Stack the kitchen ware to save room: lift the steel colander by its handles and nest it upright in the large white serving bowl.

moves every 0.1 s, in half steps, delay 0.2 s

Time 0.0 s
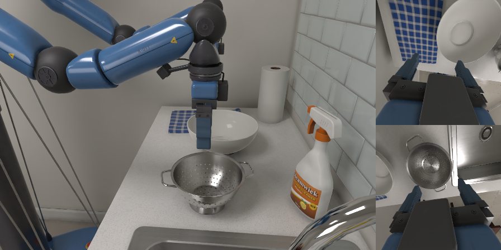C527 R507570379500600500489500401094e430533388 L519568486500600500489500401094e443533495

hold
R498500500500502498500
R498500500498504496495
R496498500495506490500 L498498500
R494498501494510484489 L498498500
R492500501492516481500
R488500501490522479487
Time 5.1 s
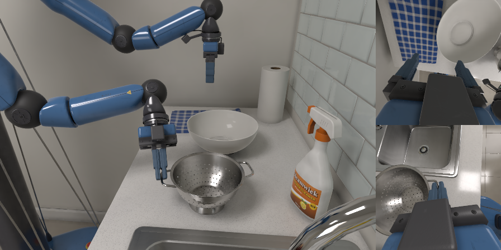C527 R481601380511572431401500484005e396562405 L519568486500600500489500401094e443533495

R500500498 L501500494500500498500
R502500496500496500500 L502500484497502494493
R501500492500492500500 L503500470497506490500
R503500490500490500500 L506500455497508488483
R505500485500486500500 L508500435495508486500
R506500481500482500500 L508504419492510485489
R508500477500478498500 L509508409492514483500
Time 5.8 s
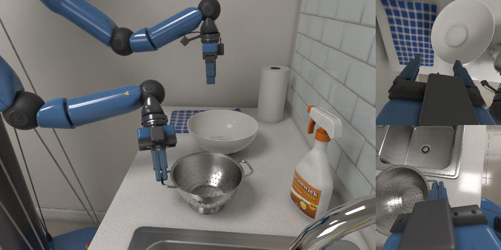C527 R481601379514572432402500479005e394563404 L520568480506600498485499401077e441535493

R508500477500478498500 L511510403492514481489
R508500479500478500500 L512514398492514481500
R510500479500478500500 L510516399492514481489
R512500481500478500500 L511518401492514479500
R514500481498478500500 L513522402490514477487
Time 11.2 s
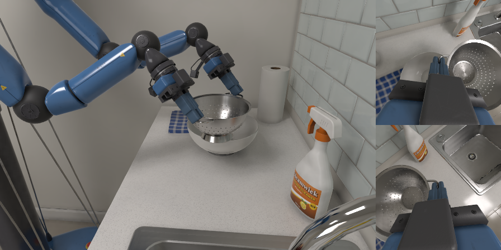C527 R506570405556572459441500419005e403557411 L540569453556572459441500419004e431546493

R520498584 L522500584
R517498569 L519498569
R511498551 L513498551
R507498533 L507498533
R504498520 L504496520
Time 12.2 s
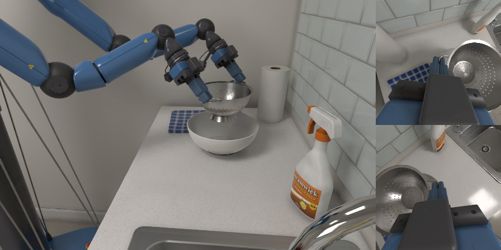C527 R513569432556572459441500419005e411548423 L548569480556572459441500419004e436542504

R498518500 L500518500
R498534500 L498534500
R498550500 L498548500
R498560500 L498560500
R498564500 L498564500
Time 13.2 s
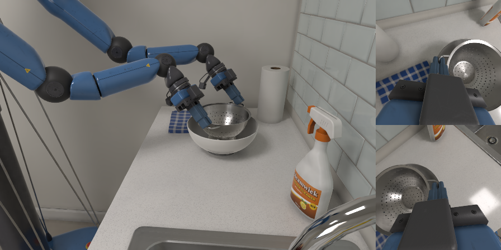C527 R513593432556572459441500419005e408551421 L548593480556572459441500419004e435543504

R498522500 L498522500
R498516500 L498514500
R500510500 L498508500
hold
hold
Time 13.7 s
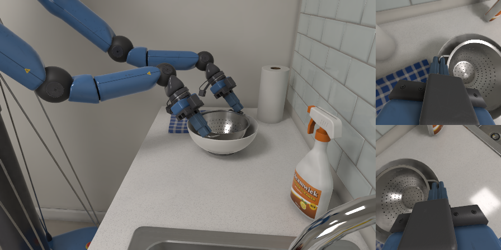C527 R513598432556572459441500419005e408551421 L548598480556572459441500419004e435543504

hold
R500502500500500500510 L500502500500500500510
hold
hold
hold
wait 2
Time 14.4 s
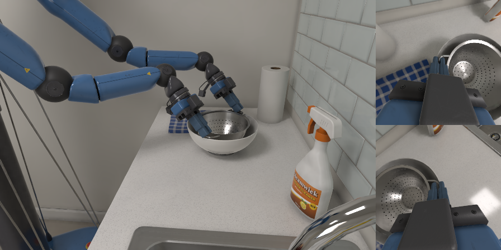C527 R513598433556572459441500419014e408551421 L547598480557572459441500419008e435543504

hold
R500498500
hold
hold
hold
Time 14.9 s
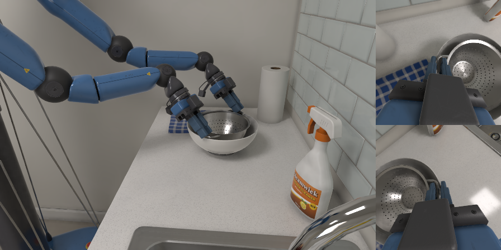C527 R513598432556572459441500419015e408551421 L547598480556572459441500419014e435543504

R500496500 L500496500
R500488500 L500488502
R498476502 L500474502
R494462505 L496462504
R485452509 L485452509
R475446516500500500540 L473446517500502500540
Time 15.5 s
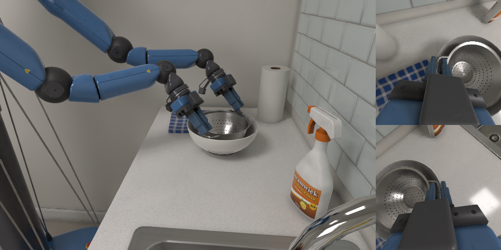C527 R512593433556572459441500419015e408552421 L547593480556572459441500419014e434544504

R458446528498500500540 L458446528500502500540
R444450542498502500540 L446450539500500500540
R436460548500502500540 L436460548498500500540
R434468549500500500540 L432470549498500500540
R442478542500500500540 L440480542500500500540
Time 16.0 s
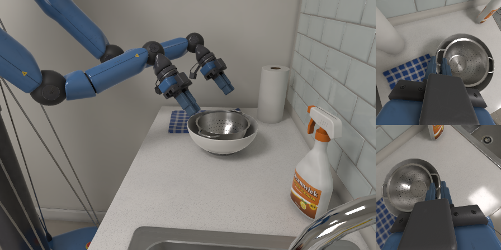C527 R500580442556572459441500419026e401555424 L535580489556572459441500419024e424553508

R453486533500500500540 L455486532500500500540
R470492521500500500539 L472492521500500500540
R483498512 L483496512500500500526
hold
R498500500
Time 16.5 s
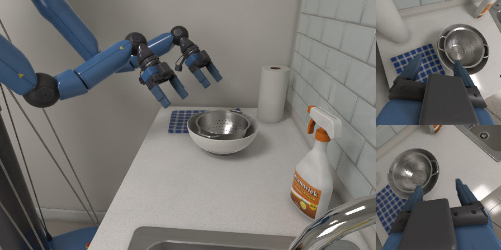C527 R489576450556572459441500419094e395557426 L523576497557572459441500419093e415558510

hold
hold
hold
hold
R500498500
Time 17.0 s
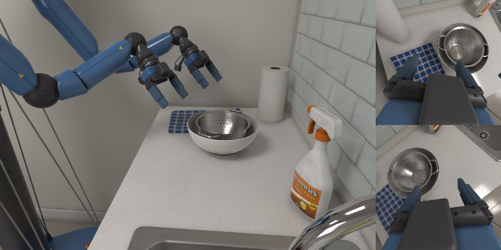C527 R488576450556572459441500419094e395557426 L523576497556572459441500419093e415559510

hold
hold
hold
hold
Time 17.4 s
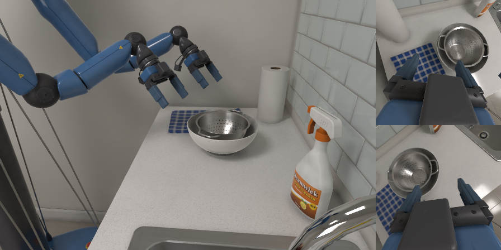C527 R489576450556572459441500419094e395557427 L523576497556572459441500419093e415558510

hold
hold
hold
hold
hold
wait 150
done
